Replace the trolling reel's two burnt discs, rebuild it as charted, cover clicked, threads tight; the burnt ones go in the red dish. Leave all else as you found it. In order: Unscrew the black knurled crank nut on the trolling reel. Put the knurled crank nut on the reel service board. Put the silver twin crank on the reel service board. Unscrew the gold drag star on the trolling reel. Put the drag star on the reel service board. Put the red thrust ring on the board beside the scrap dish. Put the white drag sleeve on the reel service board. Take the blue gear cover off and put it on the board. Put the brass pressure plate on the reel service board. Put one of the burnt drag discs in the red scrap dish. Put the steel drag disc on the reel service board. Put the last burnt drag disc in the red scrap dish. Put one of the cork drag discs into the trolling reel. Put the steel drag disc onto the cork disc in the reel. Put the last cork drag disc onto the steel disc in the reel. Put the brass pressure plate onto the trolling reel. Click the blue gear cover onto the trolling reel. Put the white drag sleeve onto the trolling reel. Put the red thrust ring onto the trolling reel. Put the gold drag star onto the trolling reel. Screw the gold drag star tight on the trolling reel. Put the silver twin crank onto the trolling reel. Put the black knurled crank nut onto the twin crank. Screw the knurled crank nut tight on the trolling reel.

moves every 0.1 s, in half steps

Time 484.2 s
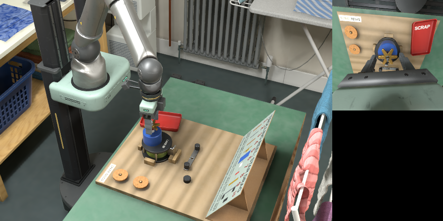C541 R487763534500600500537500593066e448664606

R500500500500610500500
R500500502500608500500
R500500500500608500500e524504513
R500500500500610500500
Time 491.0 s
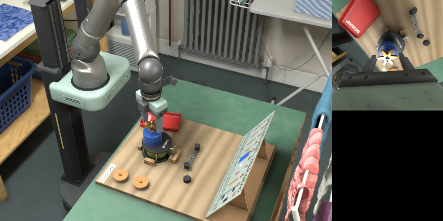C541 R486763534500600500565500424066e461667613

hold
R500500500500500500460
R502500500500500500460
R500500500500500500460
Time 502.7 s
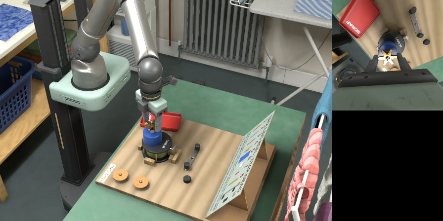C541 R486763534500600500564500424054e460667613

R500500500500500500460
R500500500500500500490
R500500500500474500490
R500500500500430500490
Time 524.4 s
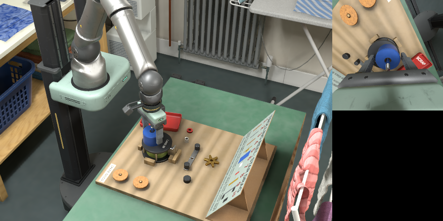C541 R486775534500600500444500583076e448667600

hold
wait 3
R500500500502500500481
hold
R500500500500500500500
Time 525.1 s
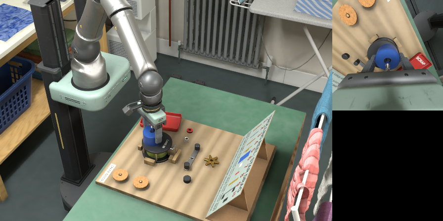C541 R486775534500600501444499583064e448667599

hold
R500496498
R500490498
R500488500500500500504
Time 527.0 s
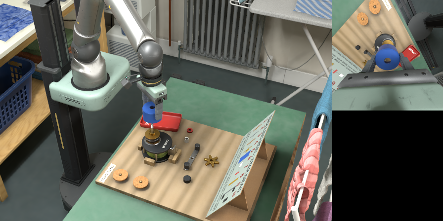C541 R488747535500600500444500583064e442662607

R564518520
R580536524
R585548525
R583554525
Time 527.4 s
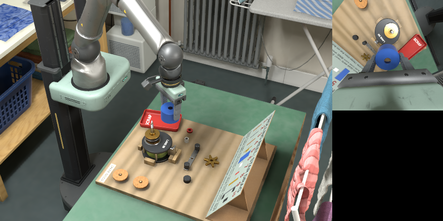C541 R505754540499600501444499583064e450665605

R580556524e556528491
R580558524
R578560522
R572564521
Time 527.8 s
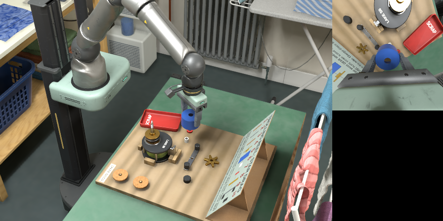C541 R522767545500600501444499583064e463672602

R568568521
R562568518
R543556514
R523540507
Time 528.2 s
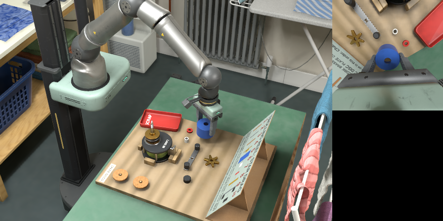C541 R535781549500600501444499583064e473681600

R508520503
R502506500
hold
hold
hold
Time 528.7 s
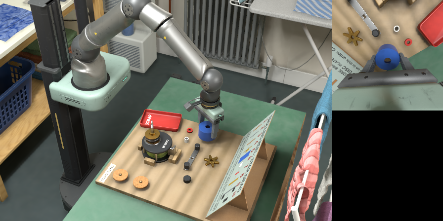C541 R536784549500600501444500583064e475682599

R500516500
R500530500498500500500
R500526500
R498512500500500500512
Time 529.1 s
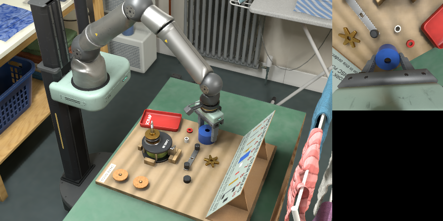C541 R536789549500600500444500583064e476684599

hold
hold
hold
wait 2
R500476500
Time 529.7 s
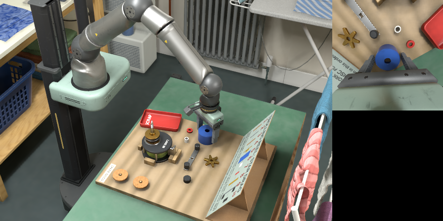C541 R536789549500600500444500583076e476684598

R498448500
R488424496
R473414490500500500460
R448416483500500500460
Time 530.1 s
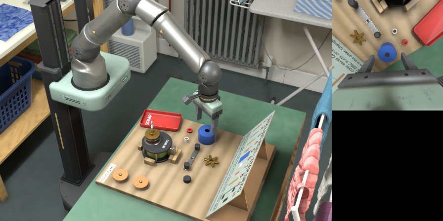C541 R533774548500600500444500583071e470678601

R426428478500500500461
R415440475
R409450474
R405460471
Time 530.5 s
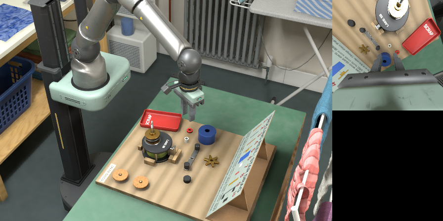C541 R515760543501600500444501583032e457668604

R401468471
R399474471
R403482471
R424494476
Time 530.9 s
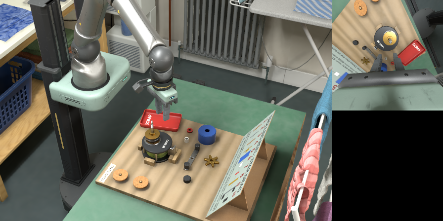C541 R493754536501600500444501583032e445663606

R450502483
R475502493
hold
hold
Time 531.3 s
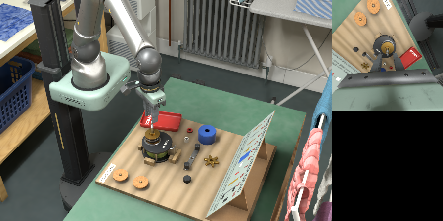C541 R486754534500600500444500583032e442662606

hold
hold
R500518500
R500536498
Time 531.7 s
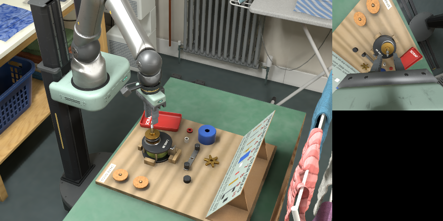C541 R486757534500600500444500583032e443662606

R502554498
R502562500
R500556500
R498542500
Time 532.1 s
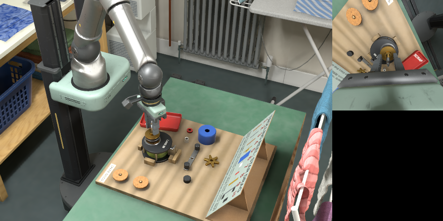C541 R486769534500600500444500583032e446665602

R498528500
R500512500
hold
R500500500
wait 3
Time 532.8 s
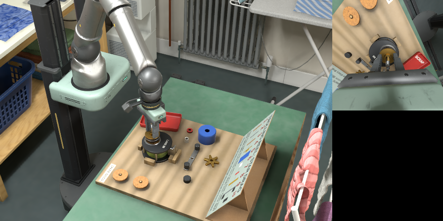C541 R486772534500600500444500583032e447666601

R500500500500500500485
hold
hold
hold
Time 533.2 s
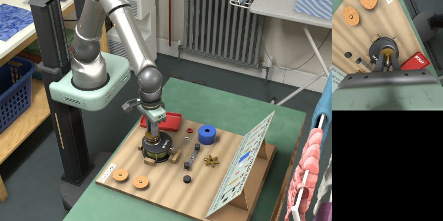C541 R486772534500600500444500583020e447666601

R500490500
R500470500
R500450500
R500440500
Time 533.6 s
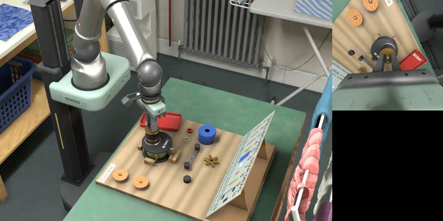C541 R486764534500600500444500583019e445664603

R502438500
R502436500
R503444492
R507456481
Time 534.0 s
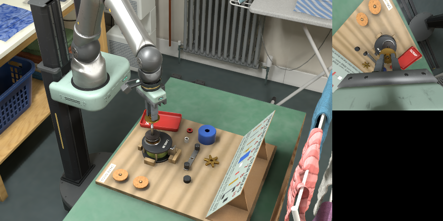C541 R487751533500600500444500583019e442662606

R515486464
R523528449e540530457
R528560441
R528574441
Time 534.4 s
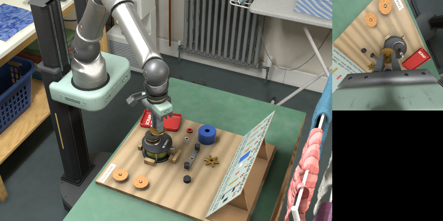C541 R492758522500600500444500583019e449668598

R524580443
R521584444
R523584449
R520584452
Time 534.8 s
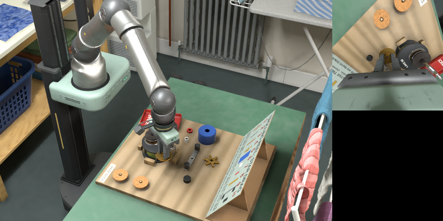C541 R497777510500600500444500583019e457680584

R517574462
R511556475
R506532487
R501514494500500500500
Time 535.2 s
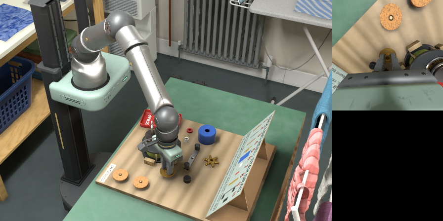C541 R499788505500600500444500583019e461689577

hold
R500498500
hold
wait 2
R500516500
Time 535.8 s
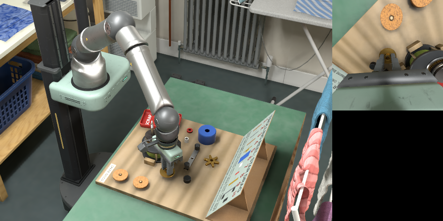C541 R499788505500600500444500583019e461689577

R500530500
R500526500
R500512500500500500513
hold
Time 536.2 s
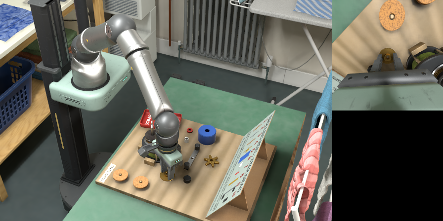C541 R499793505500600500444500583032e462691575

hold
hold
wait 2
R500476500
R500446502500500500531
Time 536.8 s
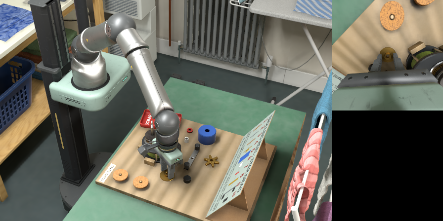C541 R499789505500600500444500583033e462691576

R497418506
R494402511
R489396525
R483402540
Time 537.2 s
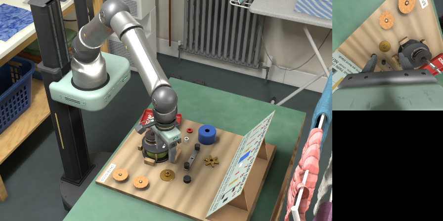C541 R497768509500600500444500583063e457681583

R476414557
R471428571
R465448584
R460470588
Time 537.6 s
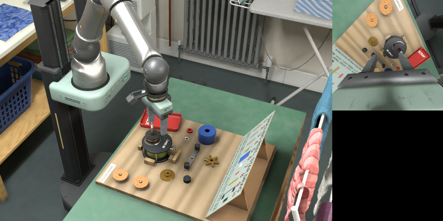C541 R490754525500600500444500583063e448668597

R469494571
R480508548
R491510521
hold
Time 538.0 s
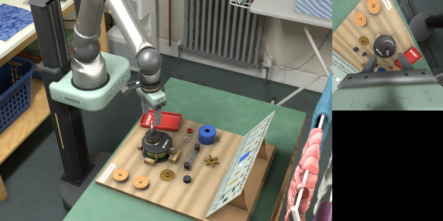C541 R486754534500600500444500583063e443662606

hold
R500500500
hold
hold
hold
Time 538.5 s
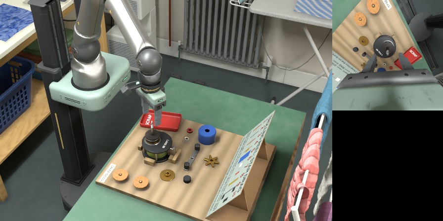C541 R486754534500600500444500583063e443662606

R500520500
R500542500
R500560500
R500570502e522514485
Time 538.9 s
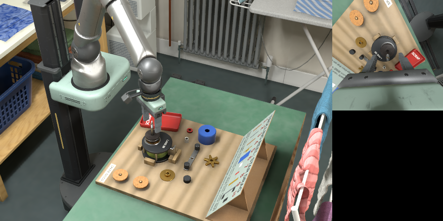C541 R486765534500600500444500583063e445664604

R500564500
R502550500
R500530500
R500514500
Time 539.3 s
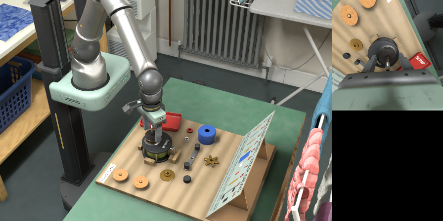C541 R486774534500600500444500583063e448666600

hold
hold
R500500500
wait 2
R500500500500500500484
hold
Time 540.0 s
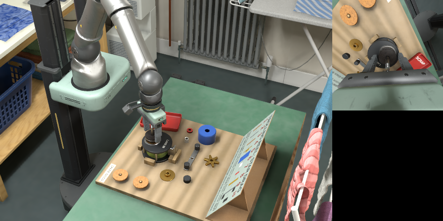C541 R486774534500600500444500583051e449667600

hold
hold
R500488500
R500466500
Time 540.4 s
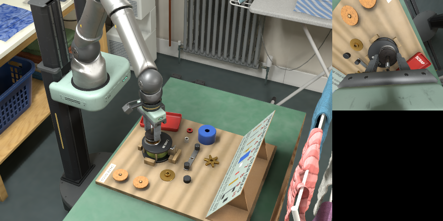C541 R486772534500600500444500583051e448666600

R500448500
R500438500
R500434500
R500432500
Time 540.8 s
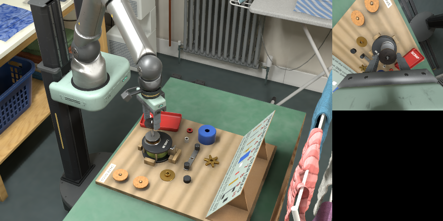C541 R486758534500600500444500583051e445663605

R503440506
R509450521
R519476543
R528514566
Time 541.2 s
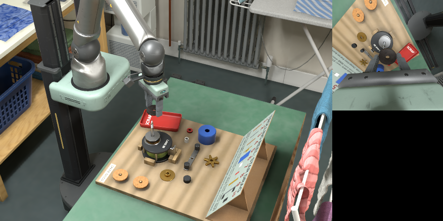C541 R489751541500600500444500583051e441661610

R534546581
R534560581
R532570577
R531576573
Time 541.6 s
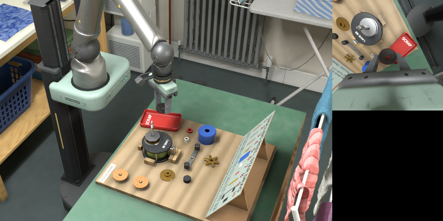C541 R497765559500600500444500583051e443660615

R526582566
R523586557
R519578543
R511560526
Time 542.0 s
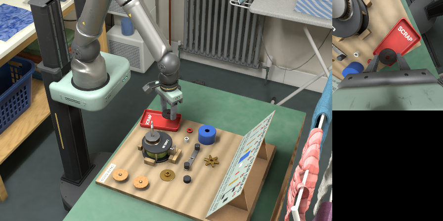C541 R501782570500600500444500583051e450662614

R505538511
R502516502
hold
hold
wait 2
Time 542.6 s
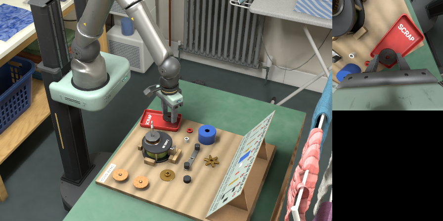C541 R502786571500600500444500583051e452664612

R496512499
R494524499
R496528499
R498526500498498500500
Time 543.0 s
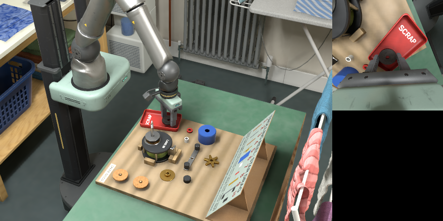C541 R501791571500600500444500583051e454665611

R500520500
R500510500500500500510
R500504500500500500507
hold
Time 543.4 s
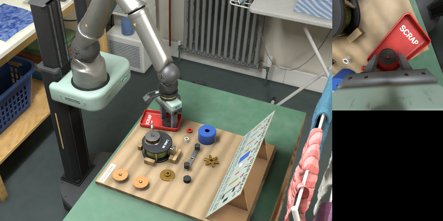C541 R501793571500600500443500582058e456666610

hold
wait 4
R500476500
R499452496500500500505
R491432479
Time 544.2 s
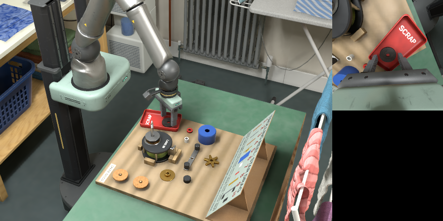C541 R501787570500600499443501582064e453664612

R482424455
R476422438
R473426430
R472430424
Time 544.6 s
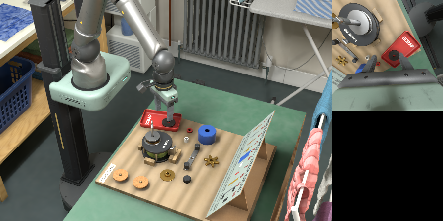C541 R496771558500600499443500582063e445661613

R468434421500502500500
R468440419
R470446421
R474464436
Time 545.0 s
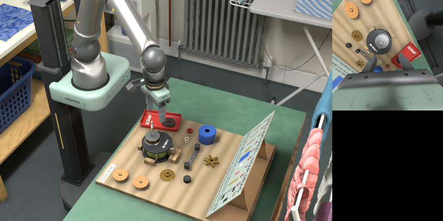C541 R489757540500600500444500583063e442661609

R482480455
R491492477
hold
hold
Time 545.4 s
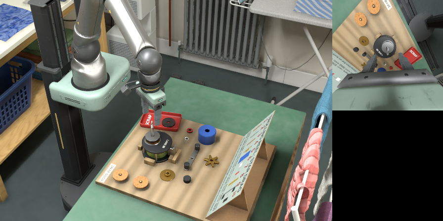C541 R486754534500600500444500583063e442662606

hold
hold
R500522500
R500546500
R500564500
